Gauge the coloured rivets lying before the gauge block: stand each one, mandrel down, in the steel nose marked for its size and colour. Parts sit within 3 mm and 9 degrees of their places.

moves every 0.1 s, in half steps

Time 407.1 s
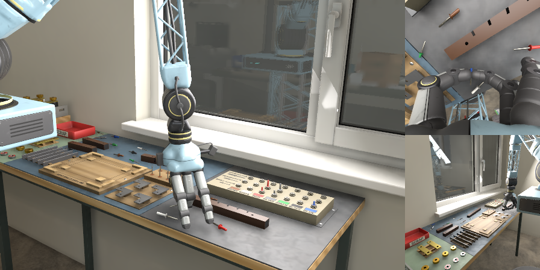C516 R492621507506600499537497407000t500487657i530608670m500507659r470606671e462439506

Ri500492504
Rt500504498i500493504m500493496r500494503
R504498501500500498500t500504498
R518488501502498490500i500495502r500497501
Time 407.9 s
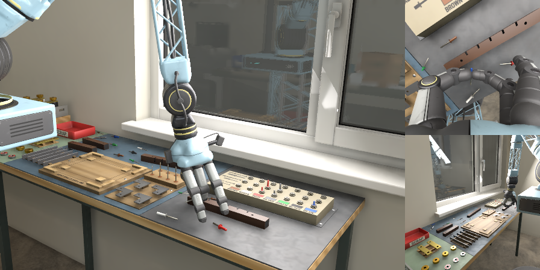C516 R504616508523597502538493408000t500487657i530595676m500507659r470594676e460437503

R623474506511500461500e514508466
R629476507513498462500e524516458
R631476505513498464500e530524448
R633478505515498464500e535532443
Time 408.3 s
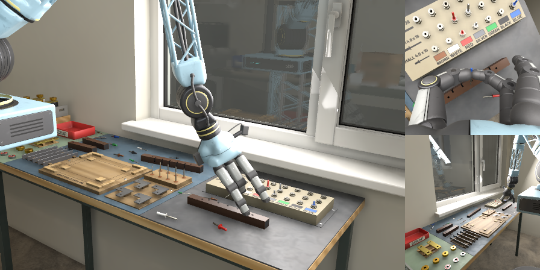C516 R530611509546588510537492408000t500487657i530594676m500507659r470594676e464439495

R633482507517498464500e539540440
R633484507517496464500e544550437
R633486505518496465500e546556433
R633488505521496463500e550568428
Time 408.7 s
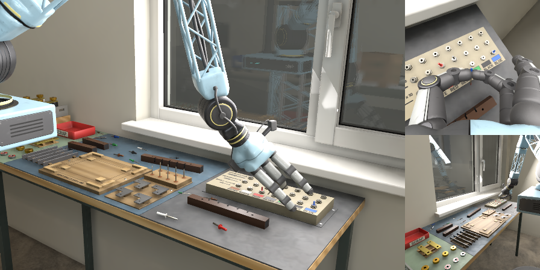C516 R558607511564574520537493407000t500487657i530594676m500507659r470594676e472448484

R631490505521494463500e550578424
R621496505520492467500e548584423
R605500505520492469500e543586428
R577508502521494475500e536580435
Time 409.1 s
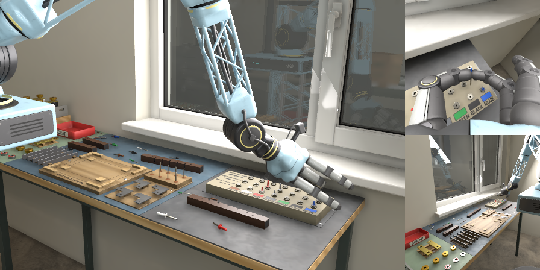C516 R583605512577555532540496408000t500487657i530594677m500507659r470594676e482464470

R551512501518494481500
R524508500
R508506501505498495500
hold
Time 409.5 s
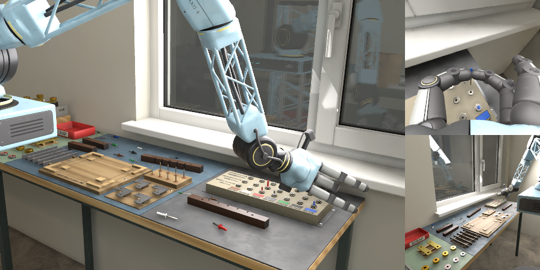C516 R590606512581546538542500409000t500487657i530594677m500507659r470594676e485472463

R498502500
hold
hold
R487504494
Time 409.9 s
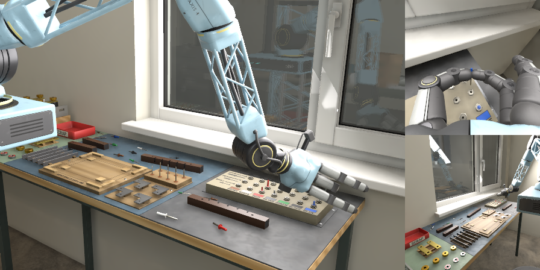C516 R589607512581545538542500409000t500487657i530594677m500507659r470594676e485473463

R478508488
R482510489
R494510497
R502512502
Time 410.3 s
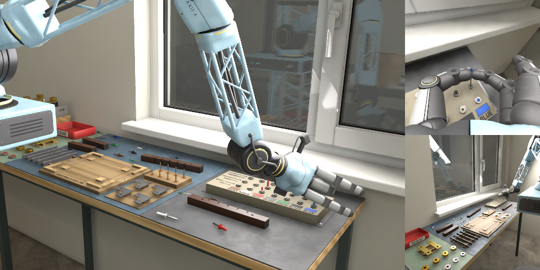C516 R587608511581545538542500409000t500487657i530594677m500507659r470594676e485473461

R502510502t500504499m500492495
R502508500
R502506500
R500506500
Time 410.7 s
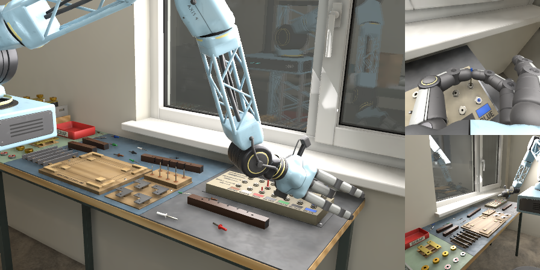C516 R587610511581545538542500409000t500487658i530594677m500507660r470594676e486475461

R496504499
R491502496
R487502494
R485502493
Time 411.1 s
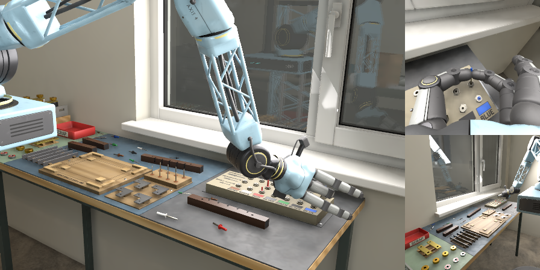C516 R586610510581545538542500409000t500487658i530594677m500507660r470594676e486475461

R485502493
R483504491
R485504491
R491504496
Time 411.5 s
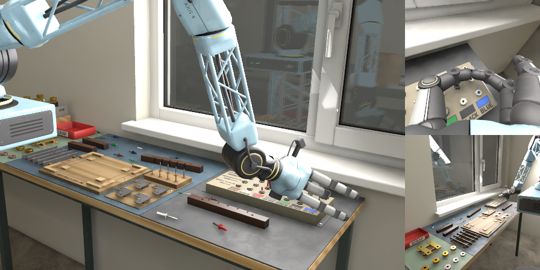C516 R583610509581545538542500409000t500487659i530594677m500507660r470594676e485474460

hold
Rt500503498m500493496
Rt500501499i500504498m500496497r500504499
Ri500508496r500508497
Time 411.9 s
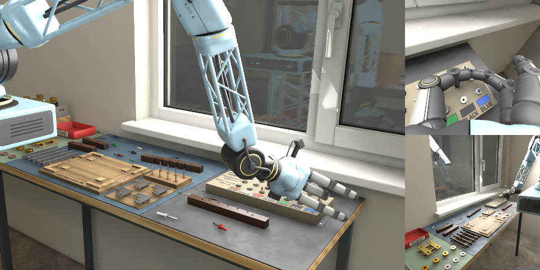C516 R583610509581545538542500409000t500487659i530595676m500507660r470596675e485474460

R500504500t500502498i500509495m500497498r500508496
R500512500t500503498i500508496r500507496
R500518500
R500518500i500503498r500503498
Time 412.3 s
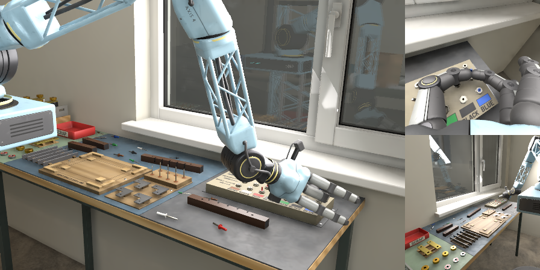C516 R583613509581545538542500409000t500486658i530605671m500507660r470605671e486476460

R500512500i500502499r500502499
hold
hold
hold
R500500500t500502499i500505497m500499499r500505497
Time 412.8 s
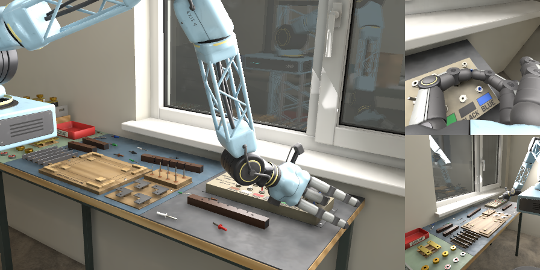C516 R583614509581545538542500409000t500487658i530607670m500507660r470607670e486477460

R500502500t500501500i500511493m500501500r500511492
Rt500498500i500513491m500504500r500513491
Rt500495500i500510492m500507500r500511492
Rt500492500i500506495m500509500r500507494
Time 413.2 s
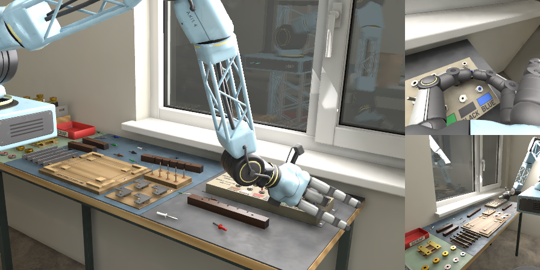C516 R583615509581545538542500409003t500485658i530620661m500511660r470621661e487477460

R500498500t500494500i500505496r500504497
R498490500t500497500i500504496
R496480499i500502498
R494468497
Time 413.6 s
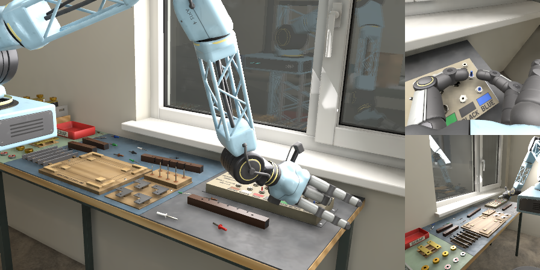C516 R582613509581545538542500409014t500480658i530624657m500518660r470624657e486476460

R494462497
R496472497
R498488500
hold
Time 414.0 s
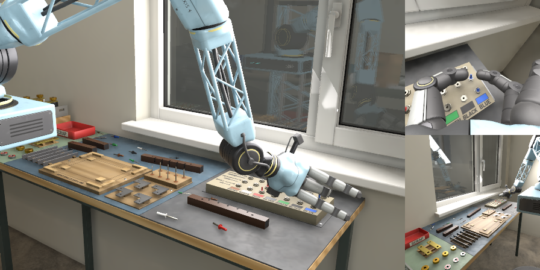C516 R581608508581545538542500409015t500480658i530625657m500518660r470624657e484471459

hold
hold
R491496506490492500500
R481490513479484502500
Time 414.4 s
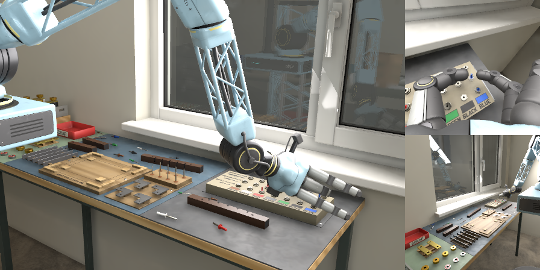C516 R581607509580547539545496411015t500480658i530625657m500518660r470624657e483470460

R459484527469476503500
R438486540463470504500
R414488558457460504500
R398488569454456508500
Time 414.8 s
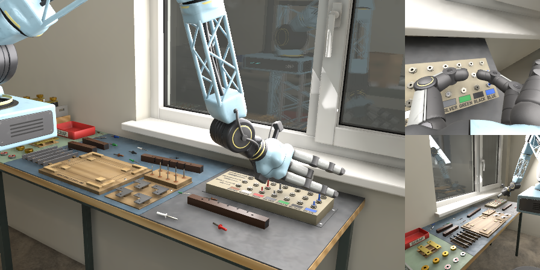C516 R567605518569559542565476428015t500480658i530625657m500518660r470624657e479459470

R387490575456452508500
R385492577458452507500
R385494575460450505500
R385496577460450505500
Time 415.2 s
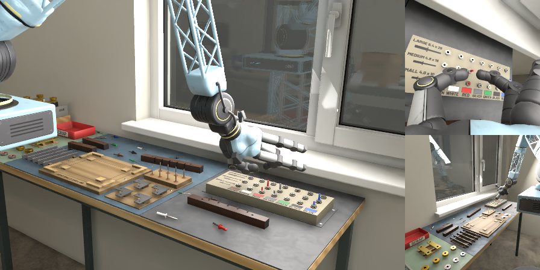C516 R543604533553573543584462462015t500480658i530625657m500518660r470624657e470446486

R385496577463448504500e453452583
R384498579463446504500
R384498579465446502500
R384498579467444502500
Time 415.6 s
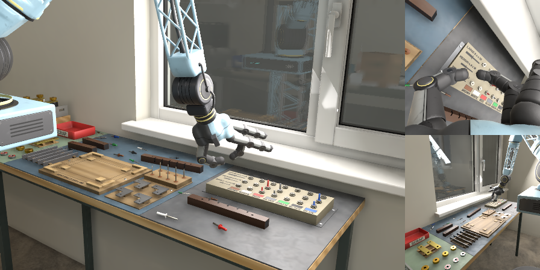C516 R520603548537584540590458505015t500480658i530625657m500518660r470624657e460437503

R384498579467442500500
R385500577468442498500
R384500579470440497500
R384502579470440497500
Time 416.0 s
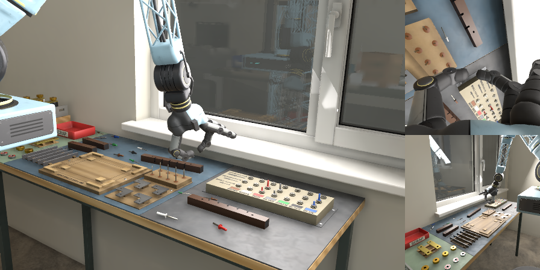C516 R496603564524591533578462550015t500480658i530625657m500518660r470624657e449431518

R389500576472438497500
R389502576472438495500
R392502572475438493500
R391502574475438493500
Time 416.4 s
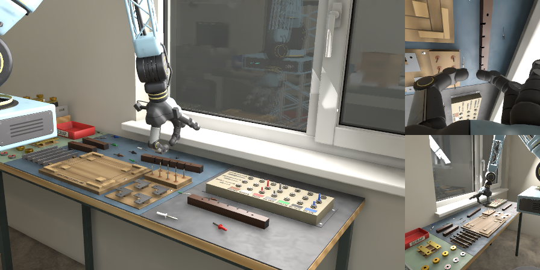C516 R474604579516596524547472584015t500480658i530625657m500518660r470624657e437429533

R394502572475438491500
R398504569477438492500e457502549
R396504569479438490500e461504546
R399504567479438490500e466508545
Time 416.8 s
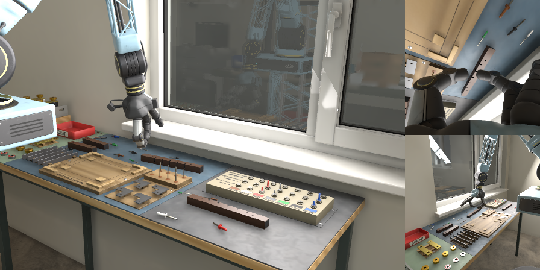C516 R453604593514598515504485599015t500480658i530625657m500518660r470624657e427428544

R401504568480438488500e463510548
R401506568480438488500
R403506566480438486500
R404506562480438484500
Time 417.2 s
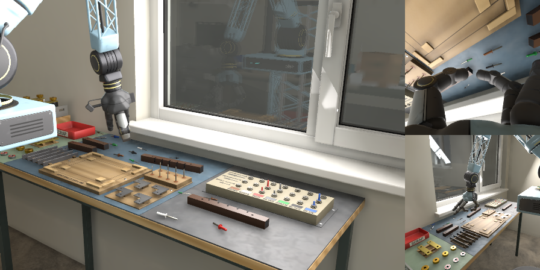C516 R432606606519598507461501592015t500480658i530625657m500518660r470624657e420431554

R406508562481438482500
R412508559481440482500
R426510550480446484500e466530553
R440510540482454485500e472528546
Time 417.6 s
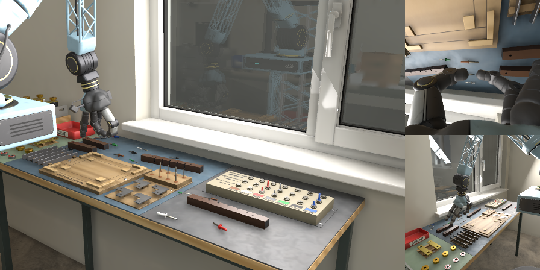C516 R416607617528596503429519568015t500480658i530625657m500518660r470624657e410436565

R461510526486464487500
R479508515490476490500
R493504507495488495500
R499502504498496498500
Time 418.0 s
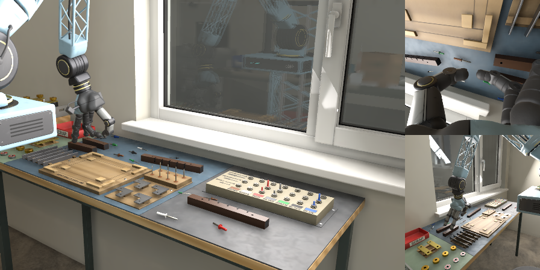C516 R412609620534594502421528555015t500480658i530625657m500518660r470624657e407440571

R500500500
hold
hold
R512508478
R523518459
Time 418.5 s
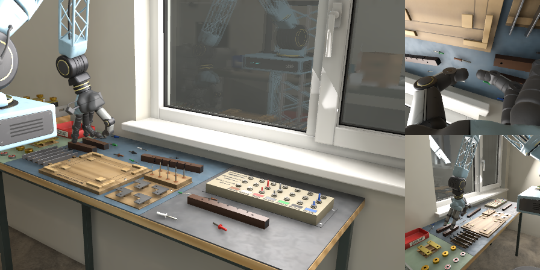C516 R412609619534594502421528555015t500480658i530625657m500518660r470624657e406440571

R518526469
R503528494
R492526509
R495522507
